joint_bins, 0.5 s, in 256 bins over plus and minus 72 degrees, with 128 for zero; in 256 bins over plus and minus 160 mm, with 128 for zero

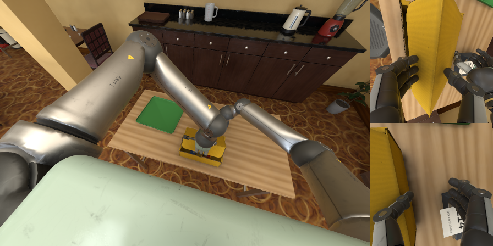R joints 55 21 -73 74 -57 -26 127, 604 -7 102, 23 33 -91, 97 -10 21, 70, tips 0 -45 144, 23 42 147, 0 43 147, -23 43 147. L joints 97 1 -121 117 -67 -26 24, 419 -1 186, 35 0 -94, 94 -1 35, 51, tips 0 35 145, 23 -34 147, 0 -34 147, -23 -34 147. Torso joints 866. Base. Head 16 56. Camera 123 18 800, 53 15 -83, 27 -96 0

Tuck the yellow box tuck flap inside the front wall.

128 128 128 128 128 128 128 143 128 129 129 128 128 128 128 128 128 128 128 128 127 129 128 126 129 128 125 101 128 128 128 128 129 127 128 129 127 128 129 128 128 128 128 128 128 128
